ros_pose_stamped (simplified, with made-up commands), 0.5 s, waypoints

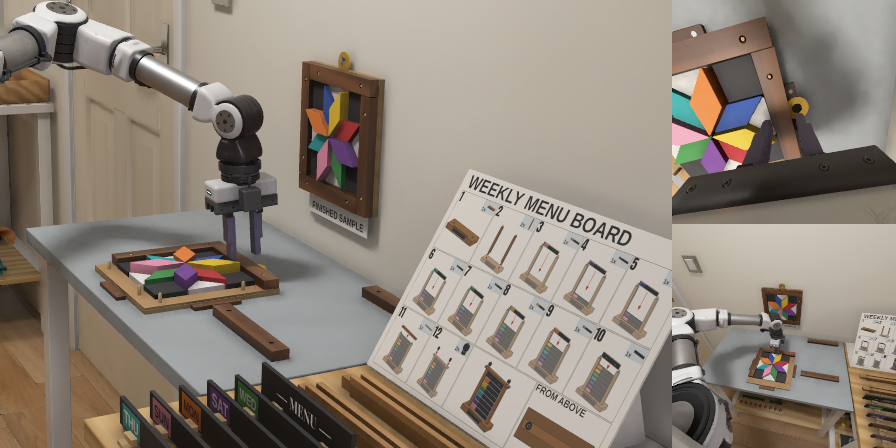R 722 67 47, 7 2 -100, 98 19 7, 33. Base. Camera 294 -1666 598, 31 91 -27, 95 -31 4
pose: {position: {x: 0.7218, y: 0.0669, z: 0.0475}, orientation: {x: 0.634, y: 0.773, z: 0.028, w: 0.020}}
gripper: {position: 0.0329}
base: {forward: 0.0000, left: 0.0000, turn_left: 0.000}

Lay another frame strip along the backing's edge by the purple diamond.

pose: {position: {x: 0.7982, y: -0.0281, z: 0.0708}, orientation: {x: 0.635, y: 0.772, z: 0.028, w: 0.019}}
gripper: {position: 0.0649}
base: {forward: -0.0002, left: 0.0002, turn_left: 0.000}
